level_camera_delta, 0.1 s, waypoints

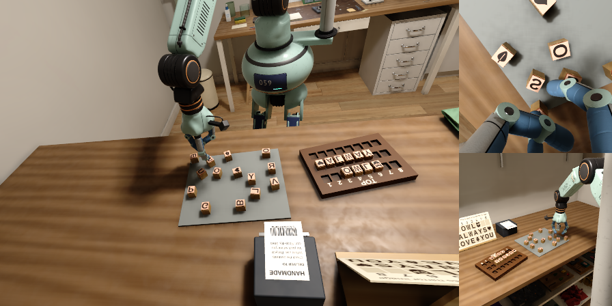R -151 464 518, 1 100 0, -87 1 -49, 39, tips 0 28 102, 20 12 147, -26 15 146. Camera 1356, -12 68 72, 98 17 0

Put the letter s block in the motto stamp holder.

R508514504500501500501t500500499i501500499m501499500
